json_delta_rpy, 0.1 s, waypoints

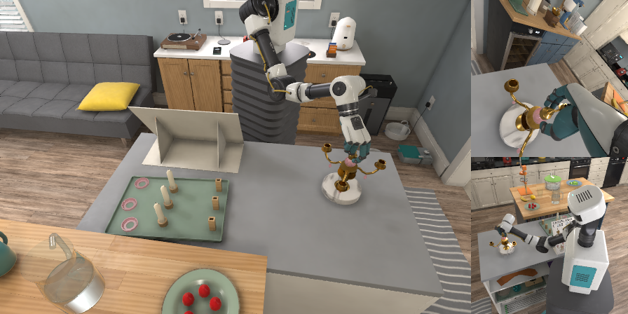R 596 -387 185, -1 -1 -100, 87 -50 0, 31, tips 15 24 124, 24 70 125, 6 70 126, -10 41 61, -21 40 55. Base. Camera 753 -1138 798, -50 54 -68, 75 66 -3

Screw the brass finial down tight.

{"arm": {"position": {"x": 1.3, "y": 0.1, "z": -0.3}, "rotation": {"roll": 0.5, "pitch": -0.6, "yaw": 39.9}, "thumb": {"thumb_x": -0.2, "thumb_y": -0.1, "thumb_z": 0.0}, "index": {"index_x": 0.0, "index_y": -0.2, "index_z": -0.1}, "middle": {"middle_x": 0.0, "middle_y": 0.2, "middle_z": 0.0}, "ring": {"ring_x": 0.0, "ring_y": -0.3, "ring_z": 3.4}, "little": {"little_x": 0.1, "little_y": -0.1, "little_z": 3.0}}, "base": {"forward": -0.3, "left": -0.6, "turn_left": 0.0}}
